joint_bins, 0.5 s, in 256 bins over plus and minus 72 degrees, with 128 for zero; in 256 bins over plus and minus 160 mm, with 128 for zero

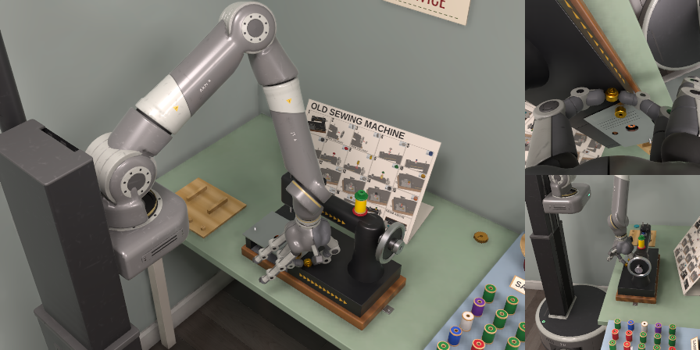R joints 7 53 -28 125 -84 -34 -64, 428 -199 82, 12 9 -99, -79 61 -4, 21, tips 0 -24 158, 30 119 162, 0 20 160, -30 125 157. Torso joints 862. Base. Camera -517 -943 1321, 57 54 -62, 67 -74 -2

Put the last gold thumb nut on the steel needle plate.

128 128 128 128 128 128 128 5 128 130 127 128 121 134 128 125 126 128 122 133 128 128 128 128
